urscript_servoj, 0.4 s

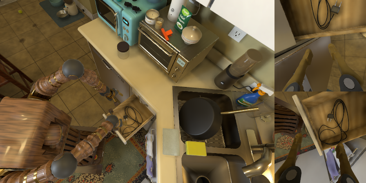R joints 117 -16 46 71 -40 -49 -39, 451 135 804, 5 13 -99, 98 17 7, 100. L joints 136 4 -10 123 27 9 -79, 426 355 767, 34 20 -92, -61 -70 -37, 48. Torso joints 263. Camera 553 -80 1803, 2 44 -90, 100 7 5
servoj([2.0378, -0.2861, 0.8074, 1.2454, -0.6904, -0.8589, -0.6837]) # right
rq_move(0) # right
servoj([2.3753, 0.0625, -0.1792, 2.1453, 0.4729, 0.1642, -1.3763]) # left
rq_move(131) # left
set_torso([0.263])

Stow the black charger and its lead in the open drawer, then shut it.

servoj([2.0949, -0.2264, 0.7554, 1.3578, -0.6661, -0.7626, -0.5332]) # right
rq_move(13) # right
servoj([2.3806, -0.1556, -0.0511, 2.3048, 0.6883, 0.3534, -1.2793]) # left
rq_move(167) # left
